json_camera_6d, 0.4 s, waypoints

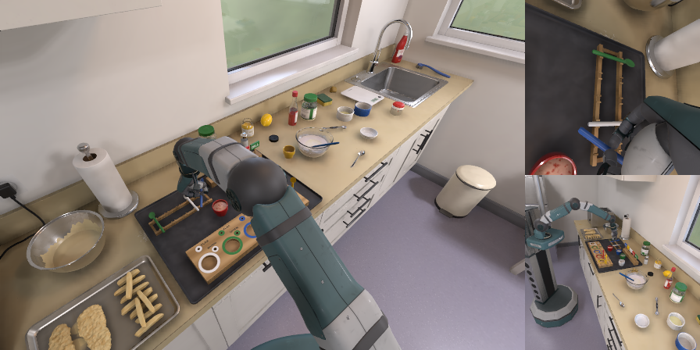R -214 71 885, 45 47 76, -89 25 38, 0, tips 18 36 106, 19 54 108, 7 44 64. Base. Head -2 44. Camera 752, 0 -71 -70
{"arm": {"position": [-0.214, 0.071, 0.885], "rotation": [0.014, 0.849, -0.529, -0.891, 0.251, 0.379], "gripper": 0.000, "thumb": [0.018, 0.036, 0.106], "index": [0.019, 0.054, 0.108], "middle": [0.007, 0.044, 0.064]}, "base": [0.000, 0.000, 0.000], "head": [-0.028, 0.776]}

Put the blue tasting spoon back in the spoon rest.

{"arm": {"position": [-0.266, 0.083, 0.885], "rotation": [0.440, 0.740, -0.509, -0.781, 0.595, 0.190], "gripper": 0.000, "thumb": [0.018, 0.039, 0.105], "index": [0.019, 0.050, 0.106], "middle": [0.007, 0.044, 0.064]}, "base": [0.000, 0.000, 0.000], "head": [-0.028, 0.776]}
